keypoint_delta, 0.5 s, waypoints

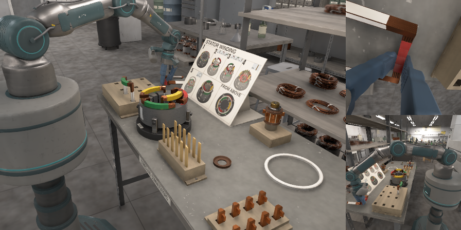R -52 541 1432, -17 98 -5, -90 -18 -41, 16. Base. Camera 567, 0 46 89, 100 0 0

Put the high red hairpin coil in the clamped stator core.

R481425479490497488518503500 B500500500
